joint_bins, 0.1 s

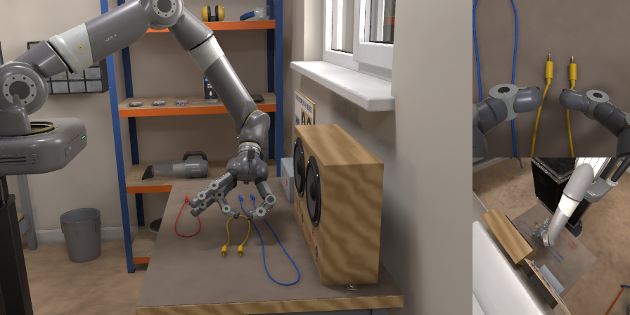R joints -20 58 -5 92 163 -72 67, 572 -22 73, -17 -66 -73, -99 11 13, 16, tips 0 -21 158, 30 124 157, 0 18 160, -30 124 157. Torso joints 833. Camera 500 -1142 537, 5 96 -26, 100 -6 -3

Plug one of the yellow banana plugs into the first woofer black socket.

134 130 134 129 121 129 132 27 128 128 128 128 128 128 128 128 128 128 128 128 128
